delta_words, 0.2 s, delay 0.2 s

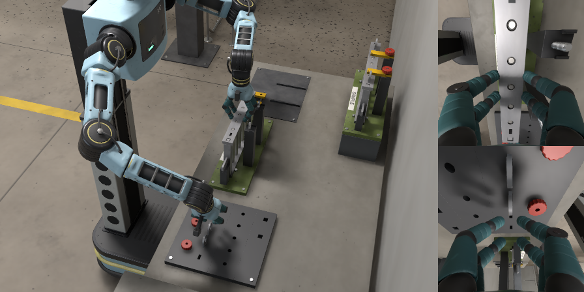R -22 1253 1043, 14 88 45, -95 0 31, 16, tips 18 -17 131, 19 16 131, -19 16 131, -19 -16 131. L 73 1152 1406, 0 100 0, 95 0 -30, 30, tips 18 23 130, 19 -23 130, -19 -23 130, -19 23 130. Base. Camera 1319, 0 68 73, 100 0 0

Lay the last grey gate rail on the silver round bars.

R right 0 open 1t500500500i500500500m500500500r500499500 L right 0 tipaway 0 open 15t500508500i500491500m500492500r500508500 B500500500
